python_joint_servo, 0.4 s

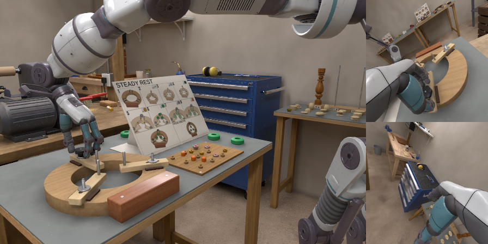R joints 113 22 -60 113 67 -115 78, 599 53 573, 0 0 -100, 100 0 0, 119, tips 21 -14 152, 30 130 154, 6 130 155. L joints 103 111 -126 55 -63 95 -1, -35 938 80, 0 1 -100, 45 89 1, 50, tips 21 -23 153, 34 -94 155, 9 -93 155. Torso joints 517. Base. Camera -887 663 373, 97 -5 -24, -5 -100 0
right.servo_j([1.965, 0.376, -1.048, 1.971, 1.163, -2.010, 1.363])
right.gripper.move(0.119)
right.move_thumb(0.021, -0.014, 0.152)
right.move_index(0.030, 0.130, 0.154)
right.move_middle(0.006, 0.130, 0.155)
left.servo_j([1.790, 1.937, -2.205, 0.967, -1.098, 1.658, -0.015])
left.gripper.move(0.050)
left.move_thumb(0.021, -0.023, 0.153)
left.move_index(0.034, -0.094, 0.155)
left.move_middle(0.009, -0.093, 0.155)
torso.move(0.517)
base.move(0.000, 0.000, 0.000)

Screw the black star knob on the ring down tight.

right.servo_j([1.967, 0.376, -1.047, 1.971, 1.165, -2.012, 1.363])
left.servo_j([1.962, 2.012, -2.289, 0.802, -0.736, 1.633, 0.568])
left.move_thumb(0.021, -0.022, 0.153)
left.move_index(0.033, -0.094, 0.155)
left.move_middle(0.009, -0.093, 0.154)
